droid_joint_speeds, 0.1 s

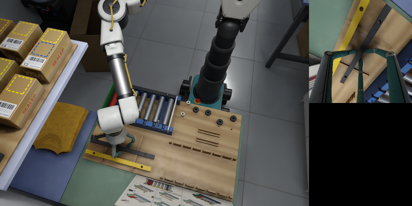R joints 77 41 -103 71 87 -66 -148, 656 -355 804, 0 0 -100, -100 1 0, 36, tips 0 -24 199, 21 12 199, -21 13 199. Torso joints 431. Base. Camera 921 -117 1765, -47 -14 -87, -26 96 -2

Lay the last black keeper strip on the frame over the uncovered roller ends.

[0.00, 0.00, 0.00, 0.00, 0.00, 0.00, 0.00, 0.85, 0.000, 0.010, 0.000, 0.000, 0.000, 0.000, 0.000, 0.000, 0.000, 0.000, 0.000, 0.000, 0.00]
